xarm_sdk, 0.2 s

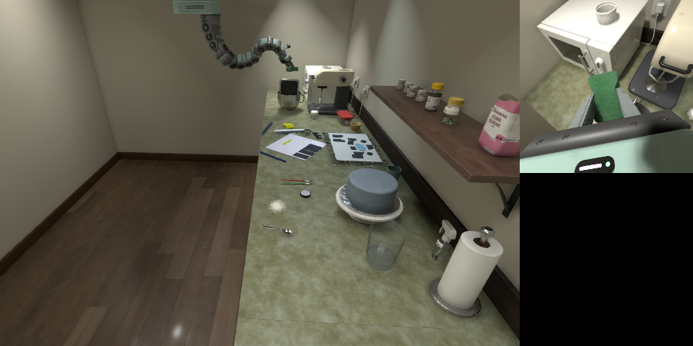R 757 99 1255, 51 45 -73, 67 -75 0, 43. Base. Camera 618 -2529 1727, -4 86 -50, 100 5 0
arm.set_servo_cartesian([757.3, 99.4, 1254.5, 179.7, -43.2, 42.0])
arm.set_gripper_position(336)
base.move(0.0, 0.0, 0.0)

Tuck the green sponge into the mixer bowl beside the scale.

arm.set_servo_cartesian([757.5, 99.5, 1254.7, 179.6, -43.1, 42.0])
arm.set_gripper_position(324)
base.move(22.1, 35.0, 0.0)
